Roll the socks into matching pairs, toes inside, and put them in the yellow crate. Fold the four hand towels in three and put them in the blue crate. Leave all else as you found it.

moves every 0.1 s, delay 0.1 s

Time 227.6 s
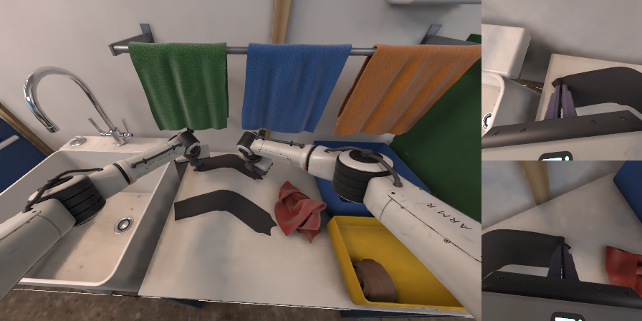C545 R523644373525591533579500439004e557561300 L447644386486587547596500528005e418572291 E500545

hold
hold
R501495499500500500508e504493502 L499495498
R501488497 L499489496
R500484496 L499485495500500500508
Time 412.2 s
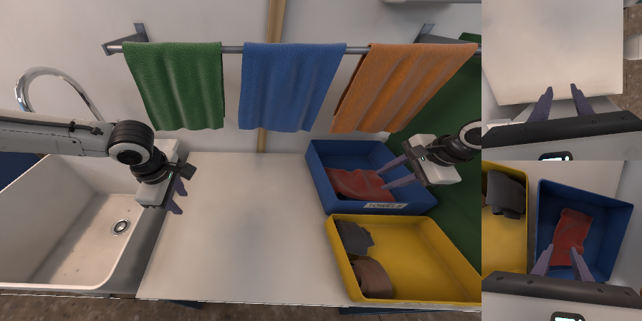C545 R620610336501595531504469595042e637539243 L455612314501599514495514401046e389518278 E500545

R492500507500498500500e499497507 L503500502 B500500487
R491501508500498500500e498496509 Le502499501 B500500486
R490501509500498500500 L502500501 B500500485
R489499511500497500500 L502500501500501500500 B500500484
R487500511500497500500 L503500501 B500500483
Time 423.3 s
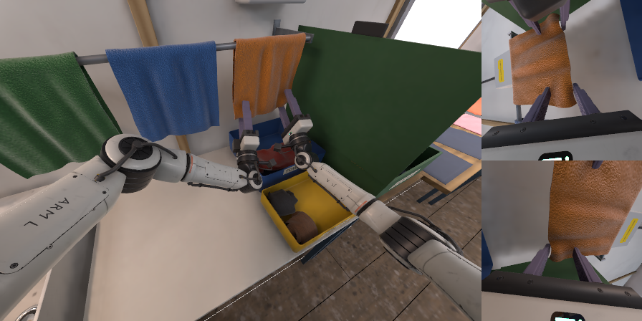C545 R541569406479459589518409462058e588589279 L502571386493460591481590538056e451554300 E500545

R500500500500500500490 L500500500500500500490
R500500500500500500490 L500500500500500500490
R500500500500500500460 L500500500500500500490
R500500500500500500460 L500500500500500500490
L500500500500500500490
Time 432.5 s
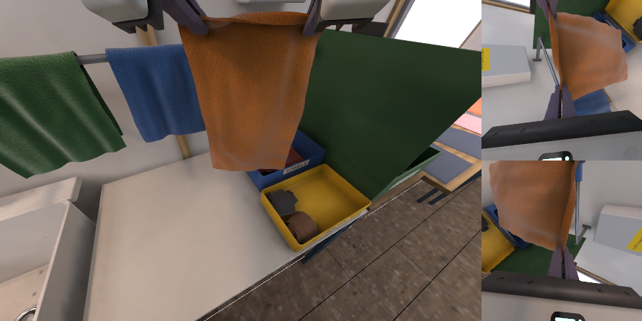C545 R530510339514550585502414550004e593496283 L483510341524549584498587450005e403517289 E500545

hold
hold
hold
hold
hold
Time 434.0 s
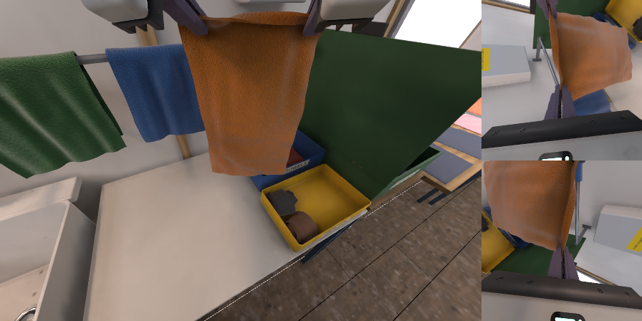C545 R530510339514550585502414550004e593496283 L483510341524549584498587450005e403517289 E500545

hold
hold
hold
hold
hold
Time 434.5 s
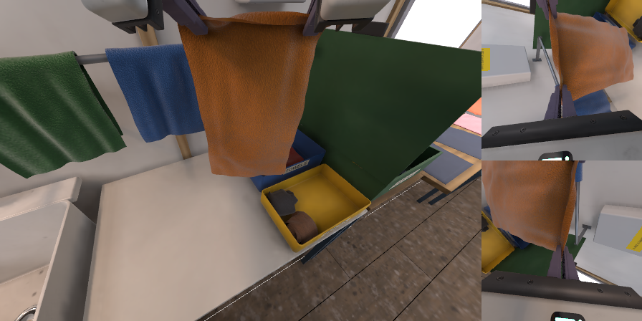C545 R530510339514550585502414550004e593496283 L483510341524549584498587450005e403517289 E500545

hold
hold
hold
hold
hold
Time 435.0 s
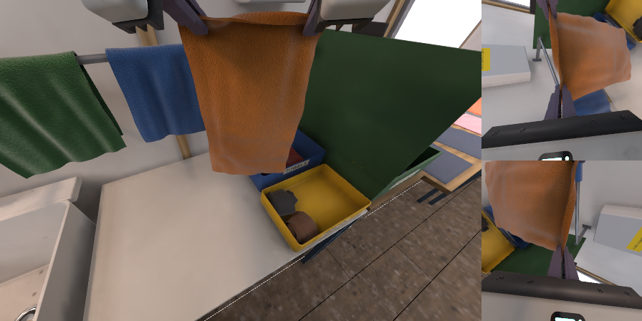C545 R530510339514550585502414550004e593496283 L483510341524549584498587450005e403517289 E500545

hold
hold
hold
hold
hold
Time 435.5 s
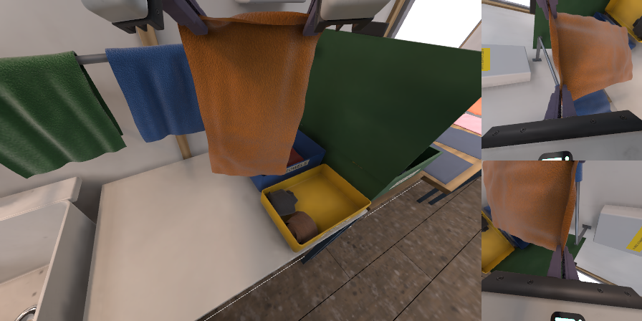C545 R530510339514550585502414550004e593496283 L483510341524549584498587450005e403517289 E500545

hold
hold
hold
hold
hold
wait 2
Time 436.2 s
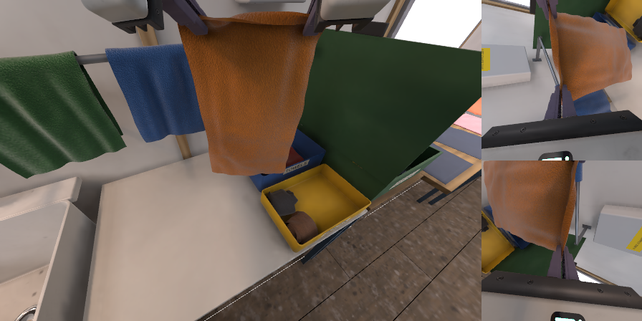C545 R530510339514550585502414550004e593496283 L483510341524549584498587450005e403517289 E500545

hold
hold
hold
hold
hold
B500500505
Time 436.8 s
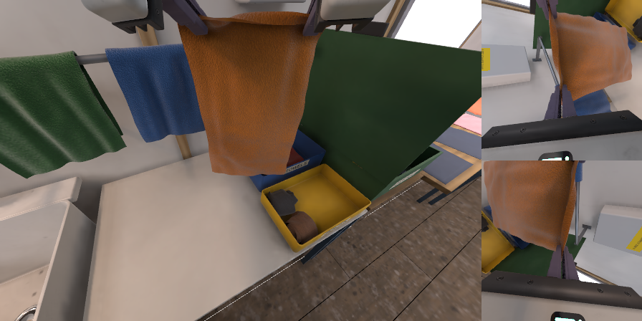C545 R530510339514550585502414550004e593496283 L483510341524549584498587450005e403517289 E500545

B500500517
B500500532
L498500500 B500500546
R498500500 B500500556
L498500499 B500500564
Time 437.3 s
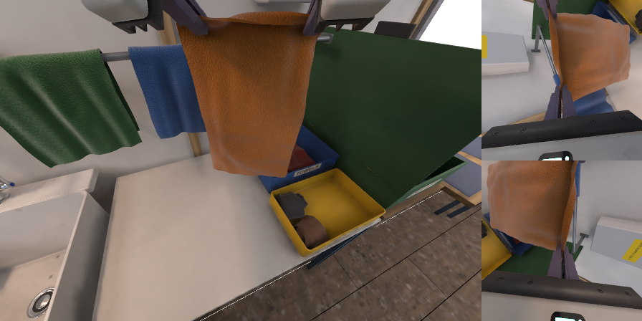C545 R530510339514550585502414550004e593496283 L483510341524549584498587450005e403516289 E500545

B500500569
B500500570
B500500566
B500500560
B500500551
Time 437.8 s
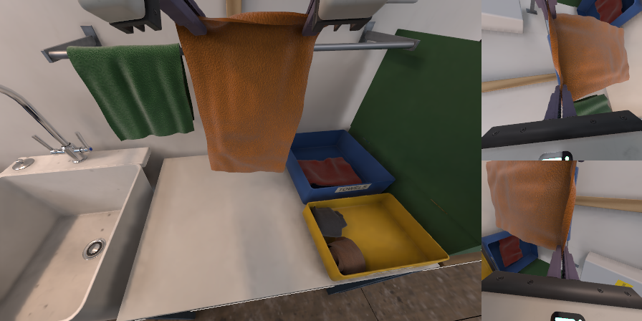C545 R530510339514550585502414550004e593495283 L483510341524549584498587450005e403517289 E500545

B500500540
L501500500 B500500526
R502500500 B500500511
L502500501
hold
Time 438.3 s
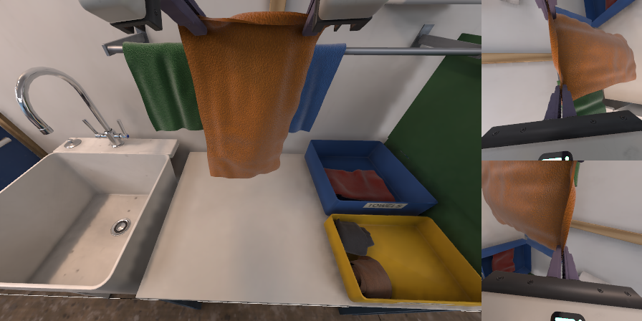C545 R530510339514550585502414550004e593496283 L483510341524549584498587450005e403517289 E500545

hold
hold
hold
hold
hold
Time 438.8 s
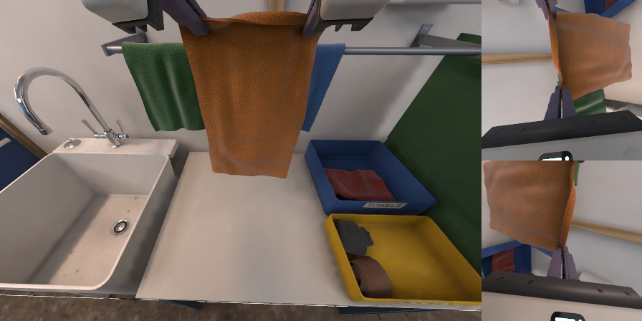C545 R530510339514550585502414550004e593496283 L483510341524549584498587450005e403517289 E500545

L500500500
hold
hold
hold
hold
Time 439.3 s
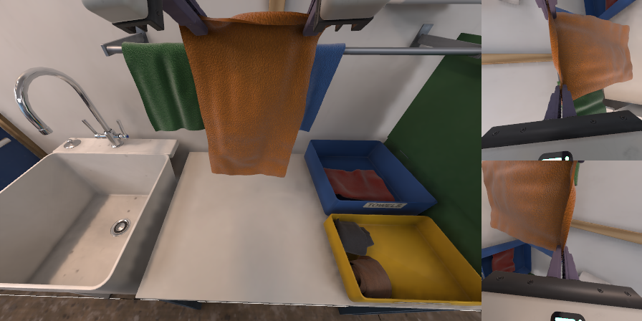C545 R530510339514550585502414550004e593496283 L483510341524549584498587450005e403517289 E500545

hold
hold
hold
hold
hold
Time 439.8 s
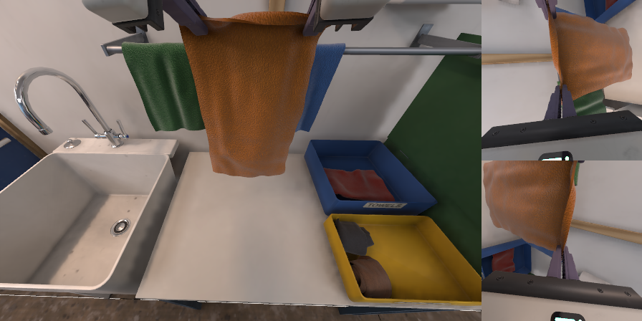C545 R530510339514550585502414550004e593496283 L483510341524549584498587450005e403517289 E500545

hold
hold
hold
hold
hold
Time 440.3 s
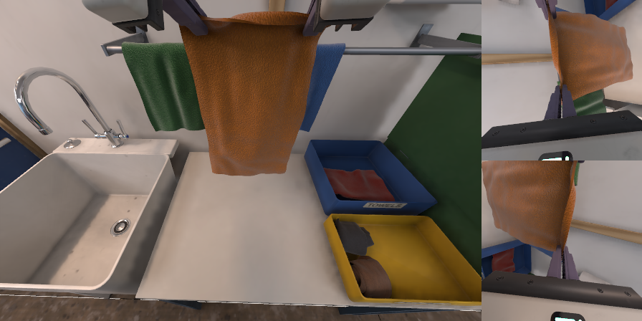C545 R530510339514550585502414550004e593496283 L483510341524549584498587450005e403517289 E500545

hold
hold
hold
hold
hold
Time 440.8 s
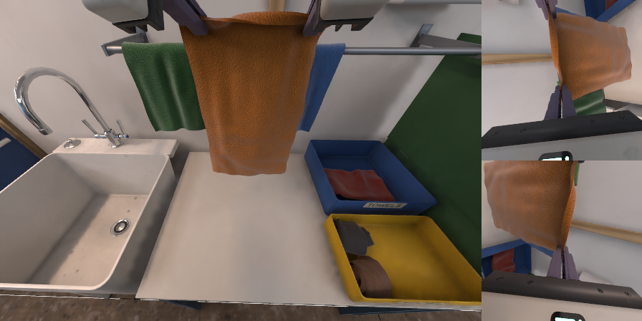C545 R530510339514550585502414550004e593496283 L483510341524549584498587450005e403517289 E500545

hold
hold
hold
hold
hold
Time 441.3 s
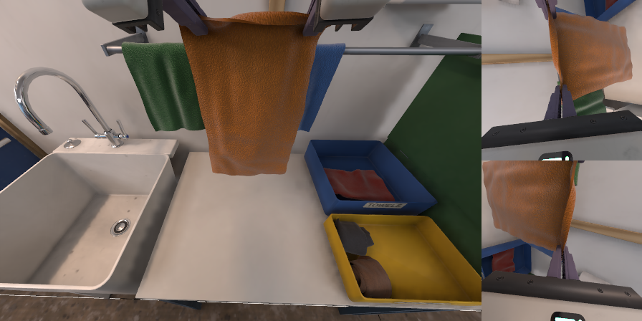C545 R530510339514550585502414550004e593496283 L483510341524549584498587450005e403517289 E500545

hold
hold
R499516507499499500500e504501498 L499516506499499500500
R498532513498498500500e507506500 L498532512497498500500
R497538516497497501500e507513506 L497538515497498500500
R497538516496497501500e506517509 L497538515497498501500
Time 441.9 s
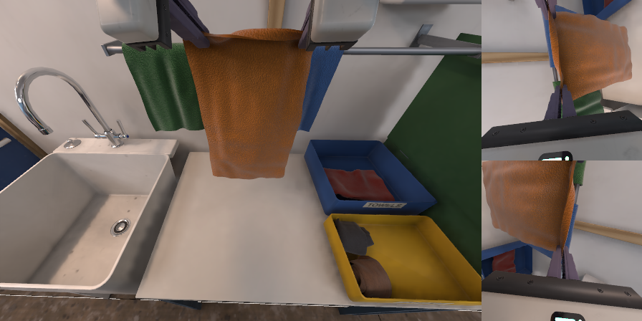C545 R530515342514551585502414551004e594497283 L483515343523550584498586449005e402520290 E500545

R498537515497498501500 L497537514497498501500
R498536512497498501500 L497536512496498500500
R497535503494498500500 L497535503494498500500
R497534494492499500500 L497534493492499500500
R497533489491500500500 L497533488491500500500
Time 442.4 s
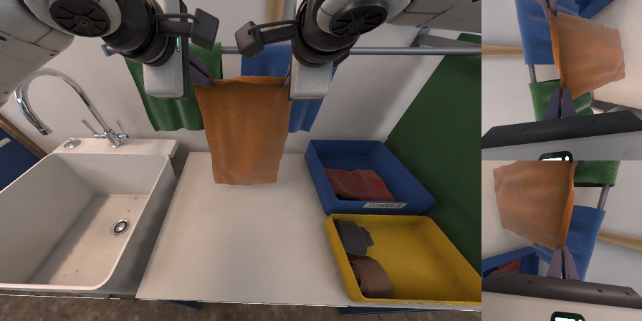C545 R528538349509558581501419558004e596506287 L481538350519557580499582442005e400531290 E500545

R497533487490500500500 L496533488490500501500
R497532483489500500500e499507504 L497532483489500501500
R499530478488500500500e500505502 L499531478488500500500
R499529475487500501500e501506502 L499530476487500500500
R499529475487500501500 L499529476487500501500
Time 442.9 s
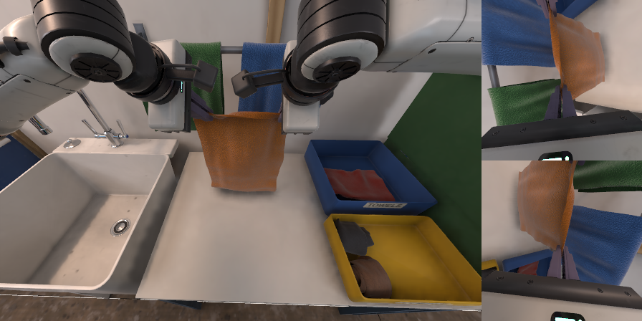C545 R527556340509572569501431572004e596511290 L480556341519571568499569428005e398537289 E500545

R499530476487500500500 L498529476487500501500
R499530476487500500500 L499529475487500500500
R499527475488500500500 L499527475488500500500
R499524475488500500500 L499524475488500501500
R499523475488500501500 L499523475488500501500
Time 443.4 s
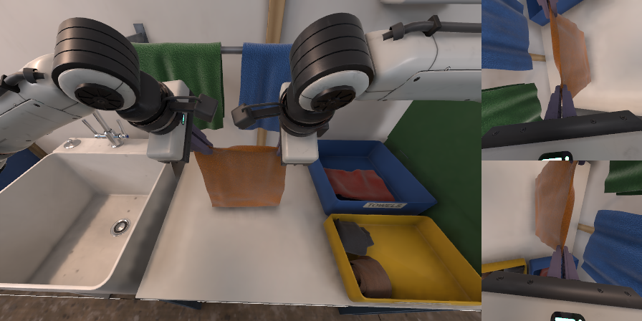C545 R526570328508585552501447585004e596517292 L479570329519583552499553415005e397542289 E500545

R499522475488500501500 L499523475488500500500
R500522475488500500500 L499523475488500500500
R499523475488500500500 L499522475488500501500e500506499
R499523475488500500500 L499523475488500501500e498506498
R500523474489500500500 L499523475489500500500
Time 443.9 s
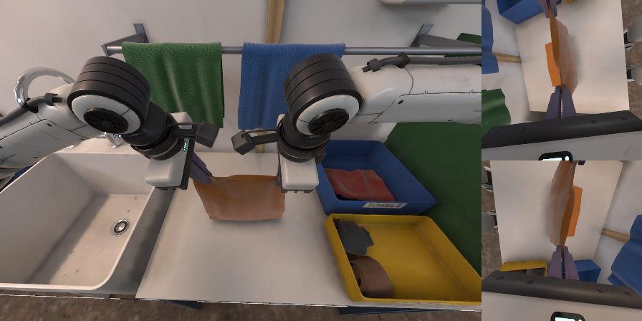C545 R526585313508595531502469595004e596523294 L479585314518594530499531405005e396547288 E500545

R500523473489500501500 L499523473489501500500
R499522472490500501500e502510501 L499522471490500500500
R499522471490500500500 L499522471490500501500
R499522471490500500500 L499523471490500501500
R499523471490500500500 L499523471491500500500
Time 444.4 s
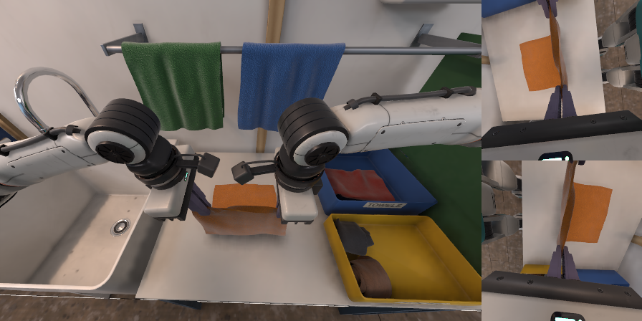C545 R526597297508599512502488599004e595529295 L479597298518598512498512401005e395553286 E500545

R499521473491501500500 L499521473491500500500
R500512483 L499512483
R500504495498500501500
L500500500499500500500
hold
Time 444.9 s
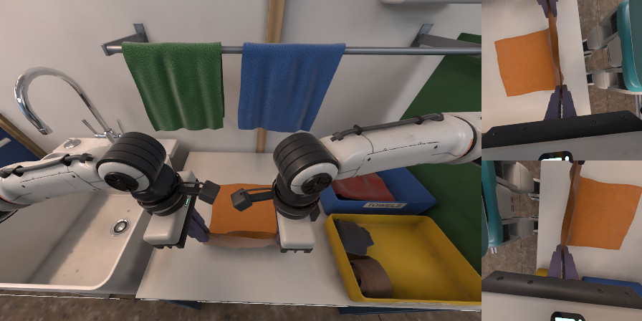C545 R525606286507600500502500600004e595535296 L478606288518598501498501400005e394558283 E500545

hold
hold
L500500500
hold
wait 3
R501510500495500501500 L500510500495501503500
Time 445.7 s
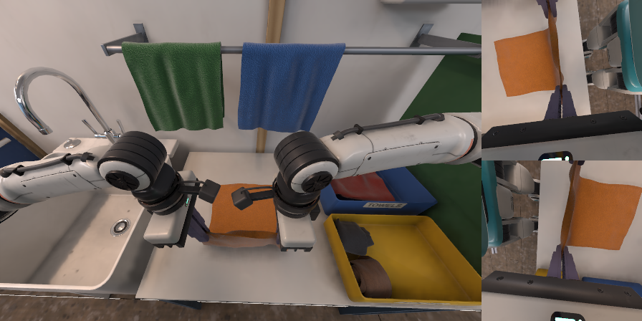C545 R525606287507600500502500600004e595535296 L478606288518598500498501400005e394558283 E500545

R502521500492500502500 L501521501492501505500
R503525501491500503500 L502524502491500505500
R503523502491500503500 L501524502491500504500
R503524507491500502500 L501524507491500503500
R503526512491500501500 L502526512491500501500
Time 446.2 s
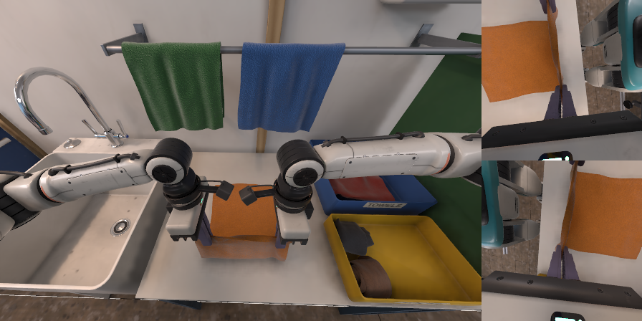C545 R526617288503599485502515599004e599543294 L479617289510598485498485401005e399563285 E500545

R504527514491500500500 L503527514491500500500
R504526514491500500500 L503526515492500500500
R503523515492500500500e494509502 L501523516493500500500
R503520516494500500500 L501520516494500500500
R503518517494500500500 L501519517494500500500
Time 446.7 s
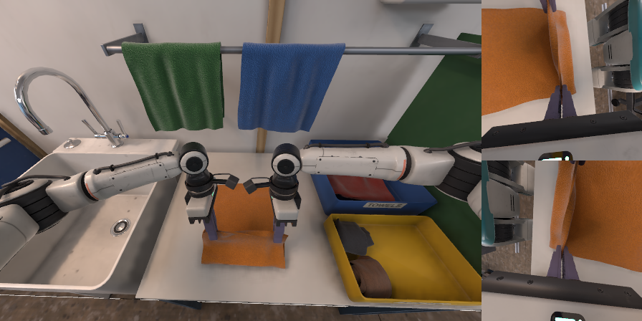C545 R528631296503595469502531595004e597551294 L480631297510594469498469405005e405569286 E500545

R502518516494500500500 L501518517494500501500
R502515514495500500500 L500514514495500501500
R501511511496500500500 L500511511496500500500
R500508510497500500500 L499509510497500500500
R500508509497500500500 L499508509498500500500
